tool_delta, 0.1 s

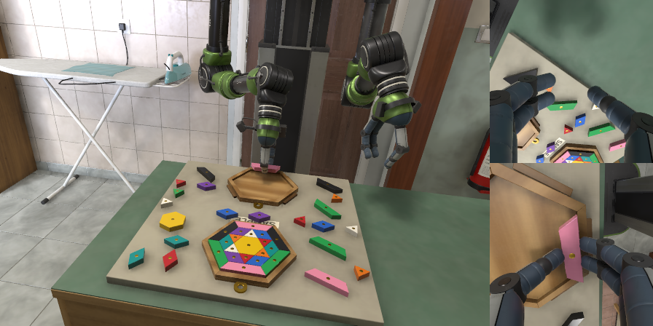R 81 421 824, 3 98 17, 16 -18 97, 15, tips 0 -16 145, 12 16 147, -12 17 146. L 334 318 697, 0 100 0, 39 0 -92, 35, tips 0 27 146, 12 -25 146, -12 -25 146. Base. Camera 1307, 2 45 89, 100 -5 0

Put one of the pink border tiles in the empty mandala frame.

R500498508501500502485t500506498i500494498m500495499 Lt500500500i500500501m500500501 B500500500
